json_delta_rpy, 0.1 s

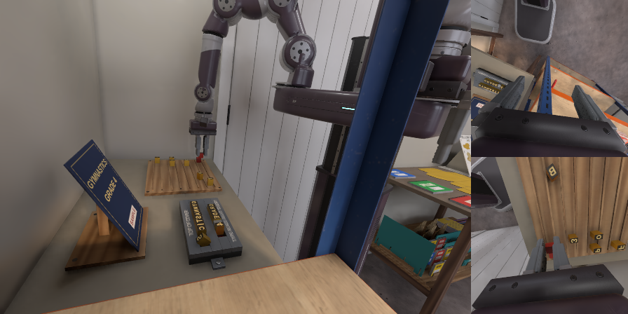R 281 -387 920, -1 0 -100, 96 -29 -1, 18. L 269 207 1111, 0 0 -100, 0 100 0, 94. Base. Camera 672 307 1166, -60 -74 -30, -79 60 11

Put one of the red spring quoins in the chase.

{"right": {"position": {"x": 6.4, "y": 14.8, "z": 1.7}, "rotation": {"roll": 0.1, "pitch": 0.3, "yaw": 0.0}, "grip": 0.09}}
